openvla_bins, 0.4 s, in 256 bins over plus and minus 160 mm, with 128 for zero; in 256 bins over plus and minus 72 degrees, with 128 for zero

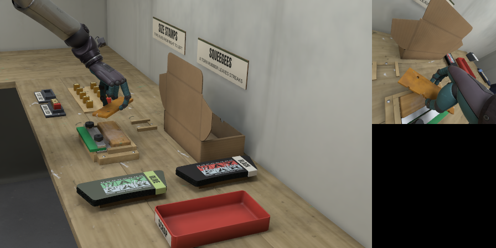R -222 -63 1483, -2 93 37, 94 15 -31, 43, tips 15 15 124, 24 73 126, 7 73 125, -10 43 56, -22 42 51. Base. Camera 631, 4 -93 -37

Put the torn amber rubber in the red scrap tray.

158 146 84 127 138 132 75 128 128 128 128 128 128 128 128 128 128 128 128 128 128 128 128 128 128
